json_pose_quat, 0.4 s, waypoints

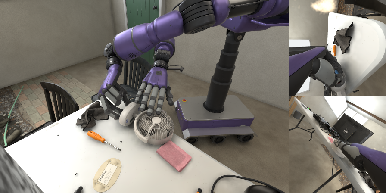R 657 530 -14, 20 36 -91, 18 90 39, 52, tips 97 182 130, 47 251 170, 7 268 179, -31 253 170, -70 214 150. L 821 611 42, -58 46 -67, -64 -77 3, 16, tips 28 -58 216, 38 -78 212, 12 -122 221, -17 -75 98, -39 -73 89. Camera 729 1209 566, -1 -81 -58, -100 3 -2
{"right": {"position": [0.657, 0.530, -0.014], "rotation": [0.079, 0.107, 0.972, 0.194], "gripper": 0.052, "thumb": [0.097, 0.182, 0.130], "index": [0.047, 0.251, 0.170], "middle": [0.007, 0.268, 0.179], "ring": [-0.031, 0.253, 0.170], "little": [-0.070, 0.214, 0.150]}, "left": {"position": [0.821, 0.611, 0.042], "rotation": [0.125, -0.856, 0.319, 0.387], "gripper": 0.016, "thumb": [0.028, -0.058, 0.216], "index": [0.038, -0.078, 0.212], "middle": [0.012, -0.122, 0.221], "ring": [-0.017, -0.075, 0.098], "little": [-0.039, -0.073, 0.089]}}

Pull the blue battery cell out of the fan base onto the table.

{"right": {"position": [0.662, 0.523, -0.030], "rotation": [0.083, 0.109, 0.980, 0.145], "gripper": 0.037, "thumb": [0.098, 0.181, 0.130], "index": [0.047, 0.233, 0.187], "middle": [0.007, 0.268, 0.178], "little": [-0.069, 0.216, 0.148]}, "left": {"position": [0.834, 0.599, 0.040], "rotation": [0.125, -0.856, 0.321, 0.386], "gripper": 0.001, "thumb": [0.031, -0.095, 0.202], "index": [0.037, -0.075, 0.211], "middle": [0.010, -0.095, 0.210], "ring": [-0.018, -0.075, 0.098], "little": [-0.038, -0.073, 0.089]}}
